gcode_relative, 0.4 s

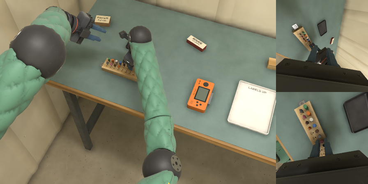R 1012 70 47, 4 20 -98, 98 -20 -1, 15. L 1004 199 199, 50 -51 -70, 61 -37 70, 30. Camera 231 -315 1206, 49 23 -84, 39 -92 -3

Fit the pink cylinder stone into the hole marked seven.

T1 G91 G1 X0.7 Y-0.1 Z5.5 A-0.2 B-0.3 C0.0 S14.7
T2 G91 G1 X0.0 Y0.1 Z0.0
